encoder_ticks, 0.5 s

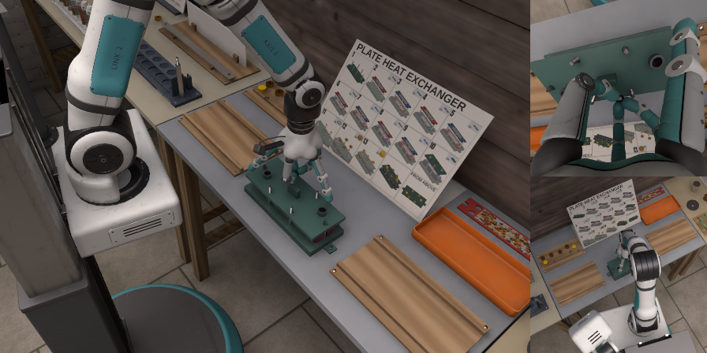R joints 6 15 129 1 36 -43, 461 -36 108, 0 1 -100, 80 60 1, 10, tips 0 -12 132, 101 -33 139, 8 11 133, -7 10 133, -98 -32 141. Torso joints 667. Base. Camera 50 -701 886, 31 63 -71, 90 -43 2
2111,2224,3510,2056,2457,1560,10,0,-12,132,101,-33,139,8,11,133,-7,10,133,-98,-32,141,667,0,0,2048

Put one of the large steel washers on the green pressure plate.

2233,2204,3571,2050,2416,1336,0,0,-10,130,102,-33,139,6,9,131,-6,8,130,-98,-32,141,667,0,0,2048
